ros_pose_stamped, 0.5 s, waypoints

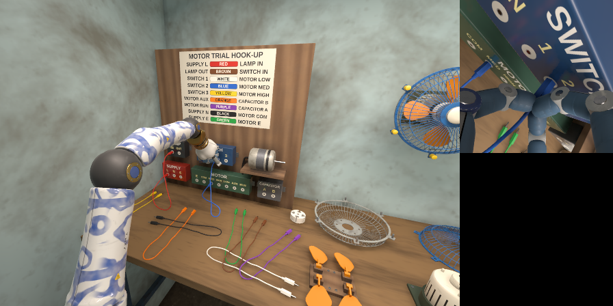R 706 68 210, 69 -6 -73, 30 -89 35, 0, tips 0 -9 133, 3 2 129, -9 6 134. Base. Camera -66 -306 547, 88 35 -33, 37 -93 2
pose: {position: {x: 0.7060, y: 0.0680, z: 0.2096}, orientation: {x: 0.905, y: 0.209, z: 0.353, w: 0.113}}
gripper: {position: 0.0000}
thumb: {thumb_x: 0.0000, thumb_y: -0.0092, thumb_z: 0.1330}
index: {index_x: 0.0027, index_y: 0.0025, index_z: 0.1290}
middle: {middle_x: -0.0089, middle_y: 0.0060, middle_z: 0.1339}
base: {forward: 0.0000, left: 0.0000, turn_left: 0.000}

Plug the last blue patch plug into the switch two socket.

pose: {position: {x: 0.7051, y: 0.0670, z: 0.2096}, orientation: {x: 0.904, y: 0.207, z: 0.356, w: 0.114}}
gripper: {position: 0.0149}
thumb: {thumb_x: 0.0000, thumb_y: -0.0154, thumb_z: 0.1330}
index: {index_x: 0.0138, index_y: 0.0073, index_z: 0.1331}
middle: {middle_x: -0.0137, middle_y: 0.0079, middle_z: 0.1329}
base: {forward: 0.0002, left: 0.0000, turn_left: 0.000}
